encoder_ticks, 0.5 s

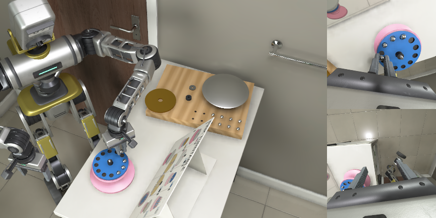R joints 127 42 -125 102 -65 78 96, 443 -210 172, 0 0 -100, -74 -68 0, 82. L joints 101 27 -101 88 100 -84 56, 483 103 115, 0 0 -100, -6 -100 0, 14. Torso joints 406. Base. Camera 1226 -179 1307, -53 34 -77, 55 84 -1
3497,2529,630,3204,1312,2938,3138,82,3199,2356,895,3049,3187,1090,2687,14,406,0,0,2048

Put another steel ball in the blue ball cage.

3497,2529,631,3204,1312,2938,3138,82,3184,2355,890,3049,3175,1104,2688,10,406,0,0,2048
